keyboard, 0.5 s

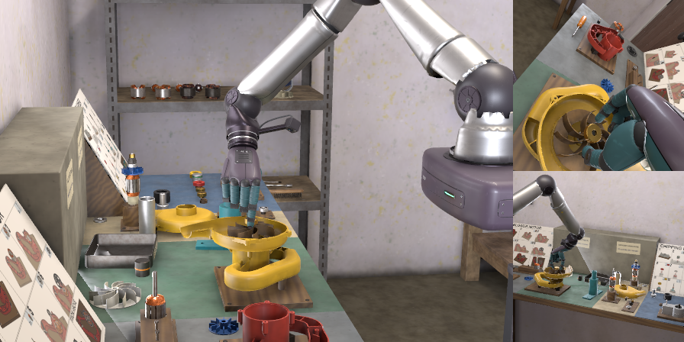R -8 471 1575, 1 100 0, 1 0 -100, 23, tips 16 20 124, 15 73 126, 7 44 74, -10 41 66, -21 39 59. Base. Camera 604, 0 23 97, 100 -1 0

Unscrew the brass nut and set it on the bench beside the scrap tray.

> a2 f1 e57
